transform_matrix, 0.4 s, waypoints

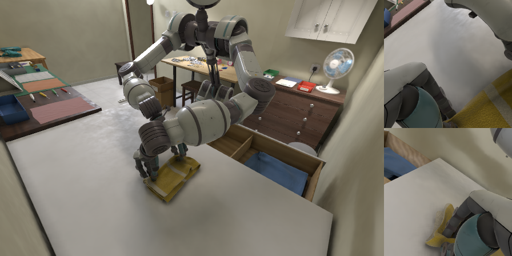R 637 318 180, -1 16 -99, 0 99 16, 7, tips 23 51 150, 29 78 153, 6 79 153. L 801 321 178, 2 17 -99, -1 99 16, 7, tips 22 -35 153, 28 -61 154, 6 -64 154. Base. Camera 1072 745 736, -65 -52 -55, -65 75 5
right matrix: -1.000 -0.002 -0.006 0.637 -0.003 0.987 0.160 0.318 0.005 0.160 -0.987 0.180; gripper: 0.007; thumb: 0.023 0.051 0.150; index: 0.029 0.078 0.153; middle: 0.006 0.079 0.153
left matrix: -1.000 -0.007 0.016 0.801 -0.004 0.986 0.165 0.321 -0.016 0.165 -0.986 0.178; gripper: 0.007; thumb: 0.022 -0.035 0.153; index: 0.028 -0.061 0.154; middle: 0.006 -0.064 0.154
base: 0.000 0.000 0.000

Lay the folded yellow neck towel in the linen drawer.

right matrix: -1.000 -0.002 -0.009 0.637 -0.003 0.989 0.149 0.319 0.009 0.149 -0.989 0.179; gripper: 0.000; thumb: 0.024 0.067 0.144; index: 0.029 0.065 0.149; middle: 0.006 0.073 0.151
left matrix: -1.000 -0.006 0.012 0.801 -0.004 0.988 0.153 0.322 -0.012 0.153 -0.988 0.180; gripper: 0.000; thumb: 0.024 -0.062 0.145; index: 0.029 -0.043 0.147; middle: 0.006 -0.054 0.149
